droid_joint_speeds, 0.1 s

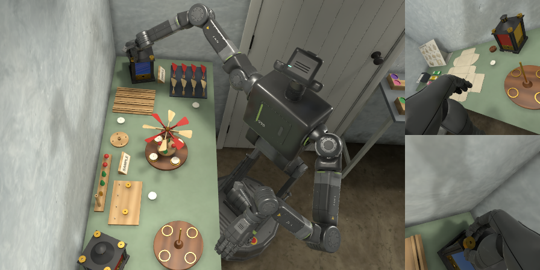R joints 21 112 -70 77 80 -39 86, 161 -825 177, 0 0 -100, -7 -100 0, 20, tips 13 29 124, 24 63 125, 6 63 125, -10 42 56, -22 42 51. L joints 56 40 -37 116 44 -102 45, 484 203 286, 0 0 -100, -100 0 0, 96, tips 15 12 123, 21 -106 124, 4 -106 125, -13 -107 122, -28 -104 102. Torso joints 362. Base. Camera 939 374 1521, -45 -37 -81, -74 67 10

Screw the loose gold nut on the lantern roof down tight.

[0.37, 0.12, -0.56, -0.03, 0.69, 1.00, -1.73, 0.76, 0.002, -0.026, 0.007, 0.001, 0.013, 0.000, 0.000, 0.000, 0.000, 0.000, 0.000, 0.000, 0.000, 0.000, 0.000, 0.00, 0.00, 0.00, -0.01, 0.00, 0.00, 0.00, 0.00, 0.000, 0.000, 0.000, 0.000, 0.000, 0.000, 0.000, 0.000, 0.000, 0.000, 0.000, 0.000, 0.000, 0.000, 0.000, 0.000, 0.000, 0.000, 0.00]
